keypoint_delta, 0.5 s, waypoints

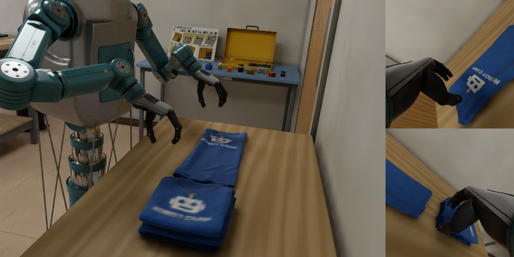R -56 391 990, 20 98 -7, 91 -21 -36, 55, tips 15 12 125, 21 82 126, 4 82 125. L 100 391 1388, 20 98 -7, -91 21 36, 55, tips 15 -12 124, 21 -82 126, 4 -82 126. Base. Camera 535, 2 34 94, 100 -7 0

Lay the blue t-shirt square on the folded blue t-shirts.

R516502530489501491506502515t500499500i500502500m500500500 L513503480496501513495502490t500502500i500498500m500500500 B500500500
